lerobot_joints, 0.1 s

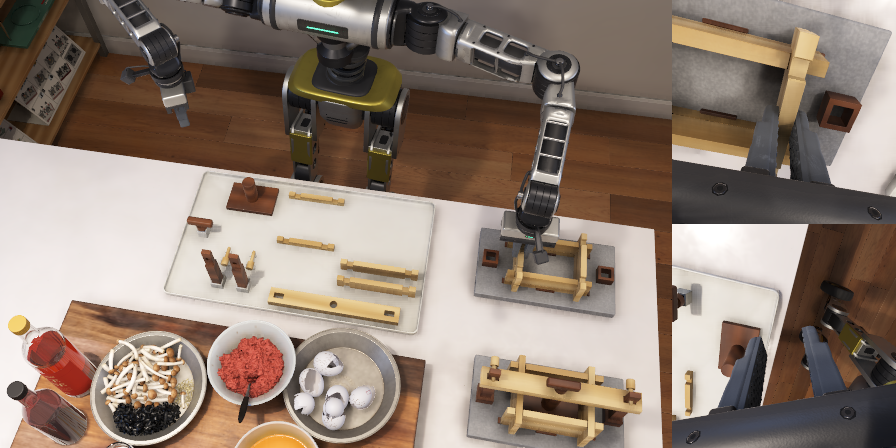R joints 139 62 -124 121 -66 89 -70, 350 -260 223, 0 0 -100, -84 -54 0, 32. L joints 99 79 -106 80 -87 84 6, 410 532 87, 0 1 -100, 11 -99 -1, 11. Torso joints 483. Base. Camera 1197 418 1432, -48 -19 -86, -30 95 -4
{"right_j1.pos": 139.1, "right_j2.pos": 62.0, "right_j3.pos": -123.9, "right_j4.pos": 121.4, "right_j5.pos": -66.5, "right_j6.pos": 88.5, "right_j7.pos": -70.1, "right_grip.pos": 29, "left_j1.pos": 98.8, "left_j2.pos": 79.2, "left_j3.pos": -105.5, "left_j4.pos": 79.6, "left_j5.pos": -87.5, "left_j6.pos": 83.6, "left_j7.pos": 6.3, "left_grip.pos": 10, "t1.pos": 482.5, "forward.pos": 0.0, "left.pos": 0.0, "turn_left.pos": 0.0}

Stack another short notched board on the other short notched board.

{"right_j1.pos": 139.0, "right_j2.pos": 61.9, "right_j3.pos": -123.9, "right_j4.pos": 121.4, "right_j5.pos": -66.5, "right_j6.pos": 88.5, "right_j7.pos": -70.1, "right_grip.pos": 29, "left_j1.pos": 98.0, "left_j2.pos": 79.1, "left_j3.pos": -105.7, "left_j4.pos": 79.4, "left_j5.pos": -87.4, "left_j6.pos": 82.6, "left_j7.pos": 6.2, "left_grip.pos": 0, "t1.pos": 482.5, "forward.pos": -0.2, "left.pos": 0.0, "turn_left.pos": 0.0}
